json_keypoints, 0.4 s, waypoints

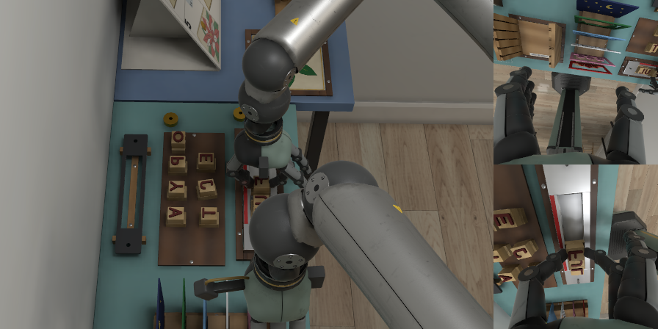R 449 -359 49, -5 0 -100, -100 8 5, 21, tips 0 -21 144, 23 79 145, 0 18 146, -23 81 144. L 485 -28 251, 0 0 -100, 0 -100 0, 126, tips 0 76 145, 23 -74 147, 0 -74 147, -23 -74 147. Base. Camera 597 361 1214, -9 -54 -84, -99 9 5
{"right": {"points": [455.1, -358.8, 168.4, 470.0, -360.3, 47.6, 428.9, -357.1, 49.5], "thumb": [0.0, -20.6, 144.3], "index": [23.0, 79.2, 144.9], "middle": [0.0, 18.3, 145.9], "ring": [-23.0, 80.9, 144.1]}, "left": {"points": [485.1, -28.2, 370.6, 484.8, -101.0, 250.4, 484.8, 45.1, 250.7], "thumb": [0.0, 75.7, 144.9], "index": [23.0, -74.1, 146.5], "middle": [0.0, -74.1, 146.5], "ring": [-23.0, -74.1, 146.5]}, "base": [0.0, 0.0, 0.000]}

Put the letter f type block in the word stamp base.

{"right": {"points": [455.0, -357.3, 159.0, 462.1, -356.5, 38.5, 436.1, -354.8, 39.8], "thumb": [0.0, -7.1, 139.3], "index": [23.0, 77.2, 144.7], "middle": [0.0, -2.2, 137.8], "ring": [-23.0, 79.4, 144.5]}, "left": {"points": [485.0, -28.1, 370.6, 484.6, -100.9, 250.4, 484.6, 45.2, 250.8]}}
